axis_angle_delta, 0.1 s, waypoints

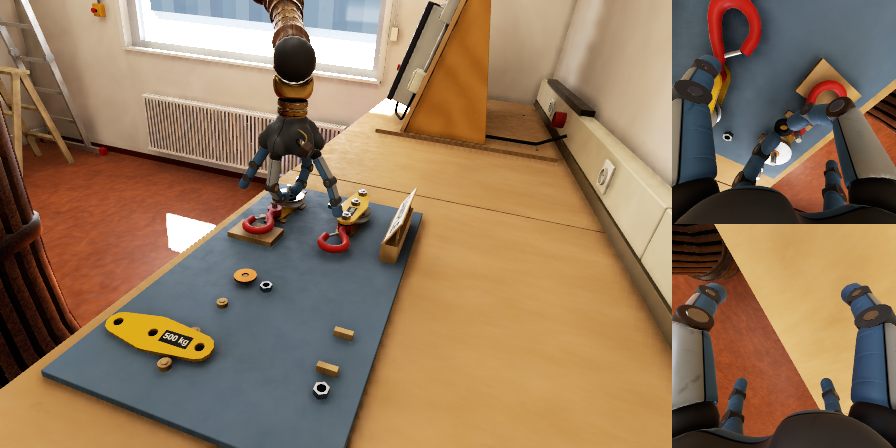R 354 -670 1252, 1 -1 -100, 17 -99 1, 195, tips 0 -110 179, 109 0 179, 0 109 179, -109 0 179. L 579 196 1042, 0 0 -100, -30 -95 0, 20, tips 0 20 163, 116 0 177, 0 -20 163, -124 0 174. Base. Camera 771 -603 1416, -9 88 -47, 99 15 8

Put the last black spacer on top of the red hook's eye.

right position: -0.1 0.0 0.0; rotation: -0.26 -0.95 -0.20 0.1; middle: 0.0 0.0 0.0
left position: -1.5 0.8 -0.1; rotation: 0.16 0.55 0.82 0.5; gripper: 0.6; thumb: 0.0 -0.4 -0.2; index: 0.0 0.0 0.0; middle: 0.0 0.6 -0.4; ring: -0.4 0.0 -0.3
base: 0.0 0.0 0.0
